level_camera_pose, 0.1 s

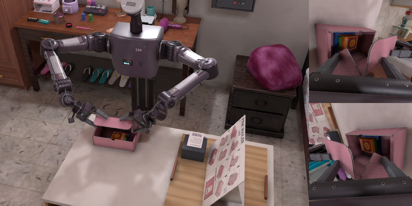R -279 1301 1446, 78 62 -5, -59 77 25, 102. L -124 1301 1416, -74 62 25, -64 -77 0, 102. Base. Camera 1450, 1 63 78, 100 -1 0
R430825611578562495441577525102 L469825604426562525436423500102 B500500500

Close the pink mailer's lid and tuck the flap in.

R430825612578562495441577524102 L469825605426562525436423501102
